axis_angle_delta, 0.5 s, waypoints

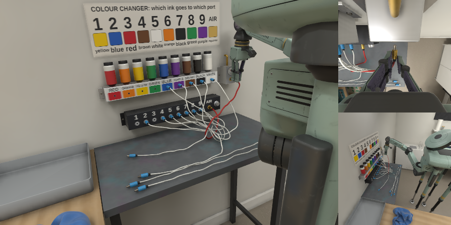R 759 -321 226, 14 0 -99, 0 -100 0, 12. Base. Camera -10 360 416, 88 -35 -33, -40 -91 -8

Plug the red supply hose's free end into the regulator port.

position: 0.8 0.1 -0.2; rotation: -0.35 0.18 0.92 0.1; gripper: 0.0
base: 0.0 0.0 0.0
